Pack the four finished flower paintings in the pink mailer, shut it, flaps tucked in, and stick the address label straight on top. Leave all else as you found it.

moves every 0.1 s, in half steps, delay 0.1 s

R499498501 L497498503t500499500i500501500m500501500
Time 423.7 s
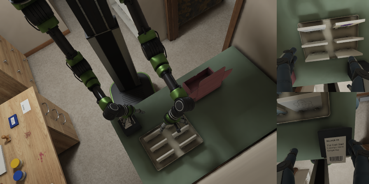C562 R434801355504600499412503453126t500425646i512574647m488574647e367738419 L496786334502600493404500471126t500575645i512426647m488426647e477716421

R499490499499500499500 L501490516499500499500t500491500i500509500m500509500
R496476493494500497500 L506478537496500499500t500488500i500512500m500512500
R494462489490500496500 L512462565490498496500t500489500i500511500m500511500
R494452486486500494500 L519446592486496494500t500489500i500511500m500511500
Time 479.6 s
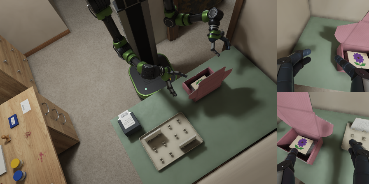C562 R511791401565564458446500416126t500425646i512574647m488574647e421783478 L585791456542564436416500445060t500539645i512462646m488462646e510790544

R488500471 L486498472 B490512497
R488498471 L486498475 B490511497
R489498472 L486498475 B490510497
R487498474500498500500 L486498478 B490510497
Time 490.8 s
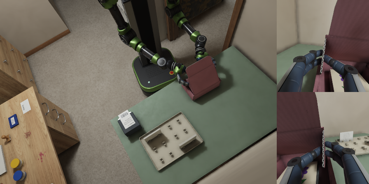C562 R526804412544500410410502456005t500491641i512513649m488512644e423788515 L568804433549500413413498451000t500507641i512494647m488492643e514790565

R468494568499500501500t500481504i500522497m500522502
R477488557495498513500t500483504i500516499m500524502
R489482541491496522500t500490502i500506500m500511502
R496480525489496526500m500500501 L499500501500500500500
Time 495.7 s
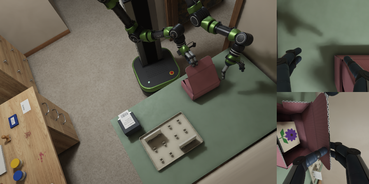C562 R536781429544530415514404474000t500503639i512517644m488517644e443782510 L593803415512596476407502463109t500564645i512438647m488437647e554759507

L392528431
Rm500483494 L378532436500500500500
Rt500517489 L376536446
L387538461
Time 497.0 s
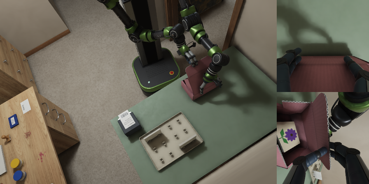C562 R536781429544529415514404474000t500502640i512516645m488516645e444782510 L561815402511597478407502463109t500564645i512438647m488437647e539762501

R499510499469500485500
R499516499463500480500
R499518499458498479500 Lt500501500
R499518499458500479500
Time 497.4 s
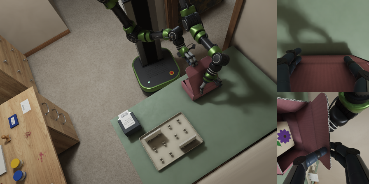C562 R536782429545507411503400494000t500503640i512517645m488517645e437785514 L561815402511597478407502463109t500563645i512438647m488437647e539761501

R499520499458500479500t500516490i500479491m500480491
R496524501458500479500
R494528505460498480500
R494530508465498483500
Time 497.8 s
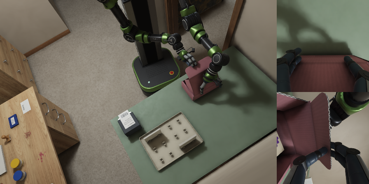C562 R536786429544479413491402519000t500503640i512517645m488517645e431787518 L561815402511597478407502463110t500564645i512438647m488437647e539761501

R494532511475498488500
R494532511485500492500
R495534510493500496500
R497534506499500499500t500516491i500478490m500480491 Lt500501500
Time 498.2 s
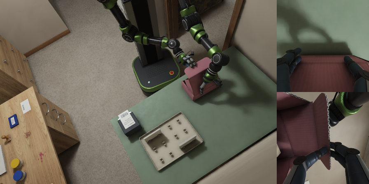C562 R535790431543467416485406530000t500504639i512517645m488517645e429788519 L561815402511597478407502463109t500564645i512438647m488437647e539761501

R499534501504500502500
R499532499507500504500
R502532496508500506500
R502532493510500505500 Lt500501500
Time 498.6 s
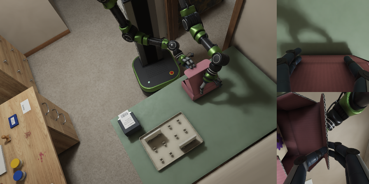C562 R535796431544470415486405527000t500502641i512516645m488516645e430788519 L561815402511597478407502463110t500564646i512438647m488437647e539761501

R502528493510500505500
R502518496t500518488i500479491
hold
hold
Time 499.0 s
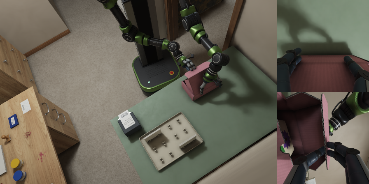C562 R535799430544473415488404524000t500501642i512516645m488516644e430787518 L561815402511597478407502463110t500564646i512438647m488437647e539761501

Rt500519486m500481492
hold
R500504497506500503500t500513491i500486495m500488495 Lt500504500i500497500m500498500
R500504497514500509500t500503498i500497499m500497499
R500508497524500514500t500499500i500501500m500501500
R502512496531500515500t500498500i500502500m500502500 Lt500503499
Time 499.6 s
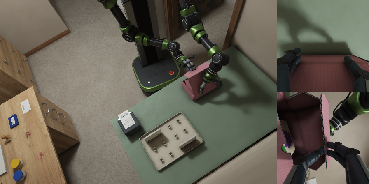C562 R535800430545478414491402520000t500500643i512517645m488517644e430787518 L561815402511597478407502463114t500566646i512435647m488435647e539761501

R500514494535500517500t500498500i500503500m500503500 Lt500503499
R500514494537500520500t500494500i500504500m500505500
R502512496540500523500t500480501i500509501m500510501
R500510497542500521500t500476501i500509501m500510501
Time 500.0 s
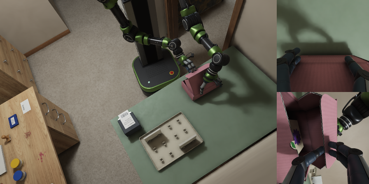C562 R535803429546501411501400499012t500495643i512524646m488523645e433787516 L561815402511597478407502463115t500567646i512435647m488435647e539761501

R500504497542500521500t500484502i500508501m500509502 Lt500502499
R499502499540500520500t500494501m500506501
R500498500536500518500t500501501m500503501 L497496503
R500500500531500515500i500498500 L499484501499500499500
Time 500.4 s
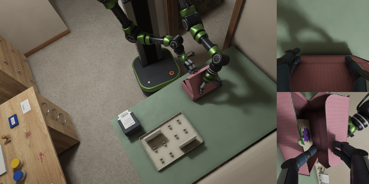C562 R536805429545528415513404476042t500476645i512535647m488535647e438784512 L561815402511597478407502463115t500567646i512435647m488435647e539762501

R501498499522500512500i500496500m500498500 L496470504494500497500
R500500497517500509500m500497500 L488458519492500494500t500501499
R499502499512500508500i500495500m500495500 L482454533488500492500t500499500
R497504500511500506500i500495500m500495500 L477456540485500492500
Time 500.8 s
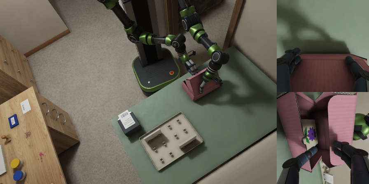C562 R536805429542541419520409463040t500477646i512534647m488535647e442782509 L560810403513596474407502462116t500568645i512435647m488435647e537766506

R497506503511500506500i500495500m500494500 L477466540482500492500
R496510504515500508500m500494500 L482482533481502491500t500499500
R496514507519500509500 L485494525482502489500
R494518508521500511500i500497500m500496500 L489504518483502491500
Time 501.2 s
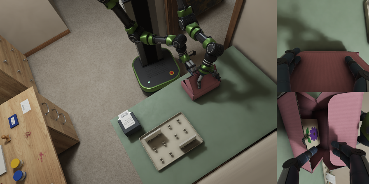C562 R535807429540549423523413457035t500477646i512529647m488530647e444781508 L557805409518591464408503462114t500566645i512435647m488435647e533775516

R493520510519500509500i500496500 L491506514485500492500
R493522510517500509500i500495500m500499500 L492510515488500492500
R491524511514500506500i500495500m500494500 L492512515490500493500
R491524511t500500499i500496499m500496499 L492512512492502494500
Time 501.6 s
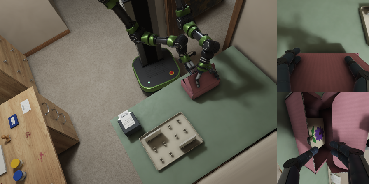C562 R535810431537559429528419448026t500483644i512525647m488526646e446780506 L556805411523586455408504461114t500566645i512435647m488435646e530779522

R493522510t500503499i500492498m500492499 L494512511492502494500t500501501
Ri500493498m500494498
Rt500494503i500497500m500497500
Rt500490504m500501501
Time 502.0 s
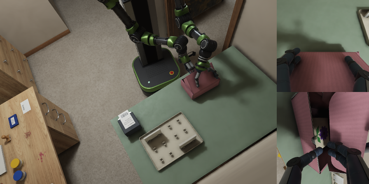C562 R534813432537561430529421446007t500493640i512517645m488517645e446780506 L555806412525583451408504461114t500566646i512435647m488435647e529780525

Rt500488504i500503501
Rt500487505 Lt500498500i500502500m500503501
Rt500497503i500499500m500500501 Lt500493501i500505501m500506501
R499502501501502501500t500507499i500491497m500492498 Lt500490502i500508502m500509502
R499498501500502500500t500516492i500483493m500484493 Li500506501m500507501
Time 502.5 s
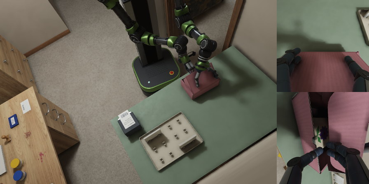C562 R534813432537561430529421446007t500493641i512516645m488517645e446780506 L555806412525583451408504461111t500565646i512437647m488437647e529780525

R499492501497502500500t500519489i500480491m500481492 Lt500495501i500502500m500503501
R499488501496502498500t500516491i500484494m500486494 Lt500499500i500498499m500499500
R498488504494500497500 L498506504t500502499
R498490504494500497500t500485509i500510506m500510506 Li500497499m500498500
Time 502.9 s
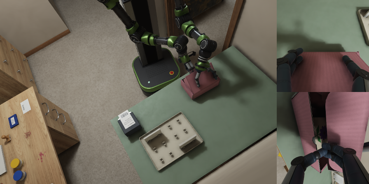C562 R534812433536561429528420446000t500503637i512505642m488505641e446781507 L555806412525583451408504461104t500560647i512440648m488439648e529780525

R497492506493500496500t500486508i500505505m500505505 L497506506t500503499i500497499
R496496504493500496500t500491505i500504502m500505503 L496508507m500498499
R496498504493500496500t500508497i500493498m500494498 L494508508t500503499m500498499
R496498504494500497500t500517491i500488494m500488495 Li500498500
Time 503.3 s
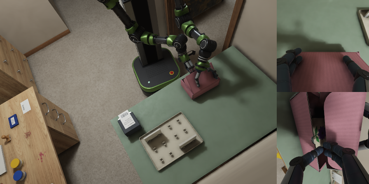C562 R534811433538557427526418449000t500492644i512508645m488509645e444782508 L555806412525583451408504461107t500562646i512438647m488439647e528781526

R497498503t500512494i500491497m500492497 L496508507m500497500
Rt500491504i500505503m500505503 Lt500503500
Rm500505503 L499498501500500500500
hold
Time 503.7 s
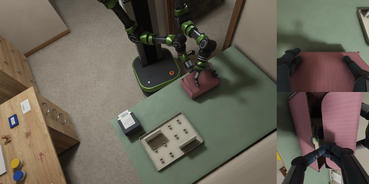C562 R533810434538555426525417451000t500495643i512505645m488506644e443782509 L555806413525583451408504461109t500563646i512436647m488437647e528781526

R499498501i500505502m500504502
Ri500504501
Ri500504501m500503501
Ri500504501m500503501
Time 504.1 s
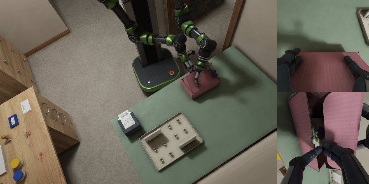C562 R533810434538555426525417451003t500489646i512509646m488509646e443782509 L555806413525583450408504461111t500564646i512436647m488437647e528781526

Lt500499500i500501500m500500499
Rm500503501 L497504503
R497500500499500499500i500503501 L497510506503500500500
R496500501497502497500 L496514507504500499500m500499500
R496500504494502497500m500502501 L495516510t500501500
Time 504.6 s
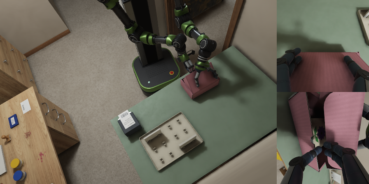C562 R533810434538555426525416451004t500489646i512510646m488510646e443782509 L555806413525583450408504461110t500564646i512436647m488437647e528781526

R497500506493500496500 L494518511
R496500507492500497500m500501501 L494516508i500499500m500499500
Ri500502501 L494514508
R497500503
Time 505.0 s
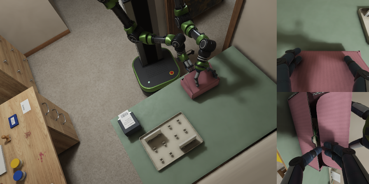C562 R533811435539551423523414455005t500489646i512511646m488510647e441783511 L555807413525583451408504461110t500564646i512436647m488437647e528781527

R499500501499500499500
hold
Lm500498500
Rt500499500m500502501
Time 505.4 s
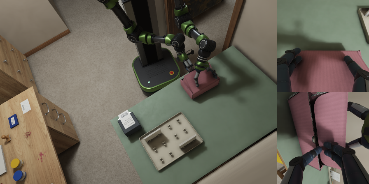C562 R533811435539550423522413455004t500489646i512510647m488510647e440784511 L554808414525583451408504461111t500564646i512436647m488437647e528781527

Rt500491500i500512501m500512501 L496512507
R499498501t500483500i500523500m500523500 L494516508501502499500
R496498504t500482500i500527500m500527499 L493518510500502497500
R496500507t500482500i500525499m500525498 L492522512499502496500
R494502508i500519499m500519498 L492524512497502494500
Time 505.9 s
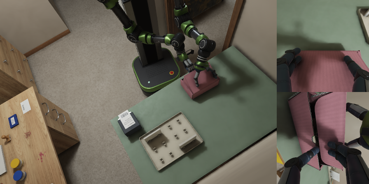C562 R532811436539550423523413455035t500475645i512527646m488527646e440784512 L554808414526582449408504461110t500563646i512436647m488437647e527782528

R492498512t500497500i500514500m500513500 L492528515496502496500
R479498522 L492530515496502496500
R462496530t500503500i500507501m500505501 L492532515497502494500
R430496516499500499500i500504502m500502502 L492530512496502496500
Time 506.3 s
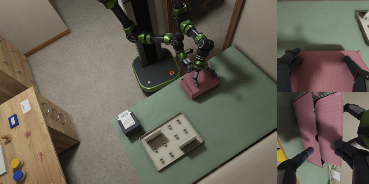C562 R530811439539550423522413456054t500469645i512539645m488540645e436785514 L554809415528579445408505461111t500563646i512436647m488437647e526784532

R396498488496498498500t500501500i500492501m500492501 L496518507492502494500
R369500456494498497500i500488501m500489501 L496514507492500494500
R358502435494498497500i500489500m500490500 L497516506492500494500
R355504427494500497500m500493500 L496516504i500501500m500501500
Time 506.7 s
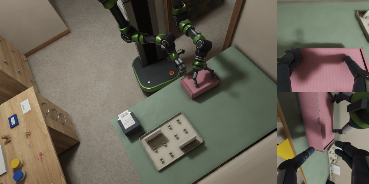C562 R512810435541548422522412458047t500470645i512534647m488534647e421789519 L553812416530575441408506461112t500564646i512436647m488435647e524785536

R357506425493500498500 L497516503497502497500
R357508423492500497500
R357506423i500499500
R357506423493500496500 L499504501504500499500m500501500
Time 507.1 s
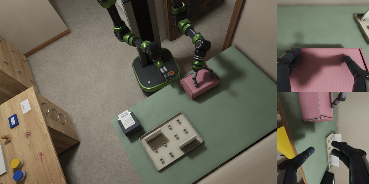C562 R486811422543544421520410461043t500470645i512530647m488529646e412790525 L553812416531572438408505461111t500564646i512436647m488435646e524786537

R357504425494500497500 L499488501i500499500
R356506427493500498500 L499472496510506499500
R354504428493500498500 L499458487516514499500
R354504431492500497500 L502458482523520501500t500502499i500499500m500499500
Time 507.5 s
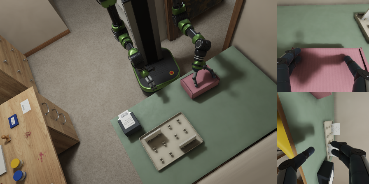C562 R460812408544540420519408464042t500470645i512529647m488529646e411790526 L553810415530575440407507463112t500564646i512436647m488436646e525784534

R354502431 L502466479528524501500
R352502432494500497500 L502472476530524502500
R352502432494500497500 L502474476530524502500
R358502433493500498500 L502474476530524502500
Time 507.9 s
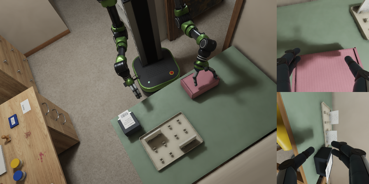C562 R434813395546536419517407468042t500470645i512529647m488529646e410790519 L553804411521584450403511478114t500566645i512435647m488435646e531777520

R365502434493500498500 L501474477530524502500
R390504441493500498500 L501474477530524502500
R421504448 L501476480527522502500
R455504463496502498500 L501482486521516502500
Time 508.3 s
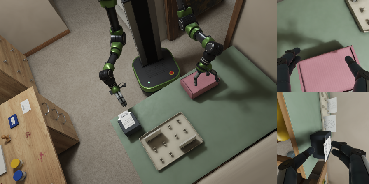C562 R411814383547532418516405472042t500470645i512529647m488529646e405788507 L553800407513592463401512495115t500566645i512435647m488435646e535767506

hold
hold
R500498503
hold
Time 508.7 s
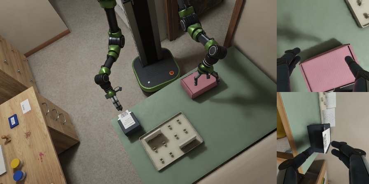C562 R407814379547531417515405473042t500470645i512529647m488529646e404787505 L553799406511595470401512501115t500566645i512435647m488435646e536763502

hold
hold
R501498501 L501498501
R504498502 L503498503
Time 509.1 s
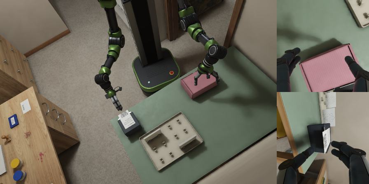C562 R407815379547531417515405473042t500470645i512529647m488529646e404787505 L553799406511595470401512501115t500566645i512435647m488435646e536763502

hold
hold
hold
R501500501i500499500 Lt500499500m500501500
R507500490t500504500i500495500m500495500 L501500501t500490500i500509500m500510500
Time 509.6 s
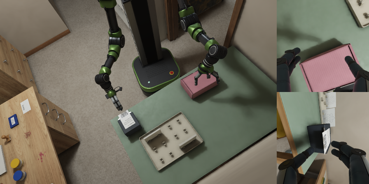C562 R408814379547531417515405473042t500470645i512529647m488529646e404787505 L554799406511595469401512501115t500566645i512435647m488435646e537763502

R513502479 L501502504t500488500i500511500m500512500
R519502471t500504500i500495500 Lt500488500i500511500m500512500
R520502468t500504500i500495500m500495500 Lt500488500i500511500m500512500
R520500468501500501500t500504500i500495500m500495500 Lt500488500i500511500m500513500
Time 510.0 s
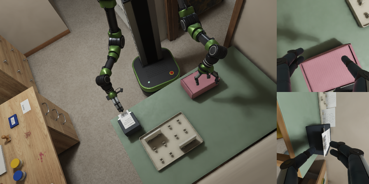C562 R410815375547531417515405473034t500474645i512524647m488524646e404786501 L554799406511595469401512501091t500554645i512446647m488447646e537763502

R518502472t500504500i500495500 Lt500488500i500511500m500512500
R513500482t500504500i500495500m500495500 Lt500488500i500511500m500512500
R504500493t500504500i500495500m500495500 Lt500488500i500512500m500512500
Rt500504500i500495500 Lt500488500i500512500m500512500
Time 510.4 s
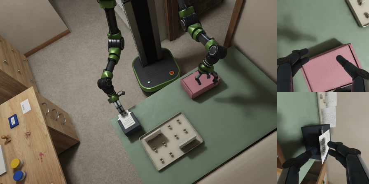C562 R413816370547532417515405473023t500478645i512519647m488519646e405785497 L554799406511595470401512501063t500540645i512458647m488461646e537763503

Rt500504500i500495500m500495500 Lt500488500i500512500m500512500
Rt500504500i500495500m500495500 Lt500488500i500512500m500512500
Rt500504500i500495500 Lt500493500i500512500m500510500
Rt500504500i500495500m500495500 Lt500495500i500506500m500505500
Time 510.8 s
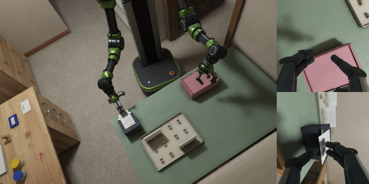C562 R413816370547532417516405473013t500483645i512513647m488513646e405785497 L554799406511595470401512501035t500526646i512472647m488475647e537763503

Rt500504500i500495500m500495500 Lt500497500i500506500m500504500
Rt500504500i500495500m500495500 Lt500496499i500502499
R500494503t500504500i500495500m500495500 Lt500490497i500507498m500507498
R498480507t500504500i500496500m500495500 Lt500497499i500503499m500502499
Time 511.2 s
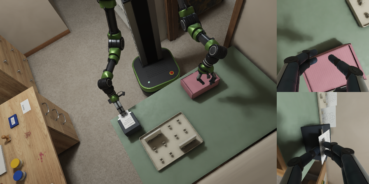C562 R413816370547532417516405473003t500488645i512508647m488508647e405785497 L554799406511595470401512501025t500521645i512479646m488480647e537763503

R495460513t500504500 Lt500502501i500500501m500500501
R494444517t500505500 Lm500497501
R491432519t500506497i500495498m500496498 L500498503t500503501i500499501m500498501
R492418515t500515491i500486493m500487493
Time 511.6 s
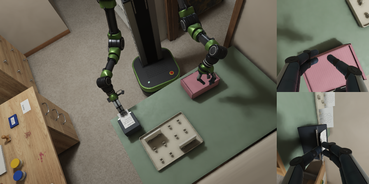C562 R412809372547532417516405472000t500491646i512506647m488505647e404785498 L554799406511595470401512501024t500521645i512480647m488480647e537763503

R501410513t500525484i500477487m500478488
R536422521t500528482i500476486m500477487
R577446533
R613472548
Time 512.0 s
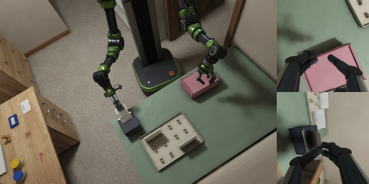C562 R415795375546532417516405472000t500492644i512504646m488503646e406785499 L554799406511595470401512501024t500521645i512480647m488480647e537763502

R632488557t500526484
R642496562499502499500
R642498562
R642498562
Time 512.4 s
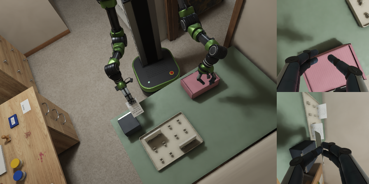C562 R438793384546532417515405472000t500492644i512504646m488503646e412788508 L554799406511595470401512501024t500521645i512480647m488480647e537763502

R641496560
R642496562500500500500
R644494560
R642494562
